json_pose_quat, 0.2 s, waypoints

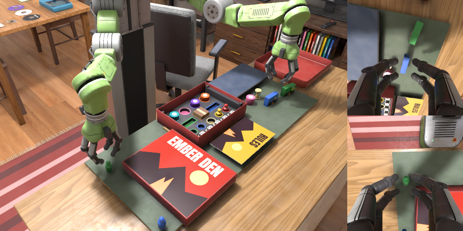R 368 -439 883, -6 0 -100, 0 100 0, 26, tips 18 -21 147, 18 21 147, -18 21 147, -18 -21 147. L 543 266 926, 0 0 -100, 99 14 0, 29, tips 18 22 147, 18 -22 147, -18 -22 147, -18 22 146. Base. Camera 969 -731 1546, -55 54 -63, 70 71 0
{"right": {"position": [0.368, -0.439, 0.883], "rotation": [0.029, -0.002, -1.000, 0.000], "gripper": 0.026, "thumb": [0.018, -0.021, 0.147], "index": [0.018, 0.021, 0.147], "middle": [-0.018, 0.021, 0.147], "ring": [-0.018, -0.021, 0.147]}, "left": {"position": [0.543, 0.266, 0.926], "rotation": [0.002, -0.656, -0.755, 0.001], "gripper": 0.029, "thumb": [0.018, 0.022, 0.147], "index": [0.018, -0.022, 0.147], "middle": [-0.018, -0.022, 0.147], "ring": [-0.018, 0.022, 0.146]}, "base": [0.000, 0.000, 0.000]}

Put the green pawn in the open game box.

{"left": {"position": [0.553, 0.315, 0.927], "rotation": [0.001, -0.731, -0.683, 0.001], "gripper": 0.028, "middle": [-0.018, -0.022, 0.146], "ring": [-0.018, 0.022, 0.147]}}
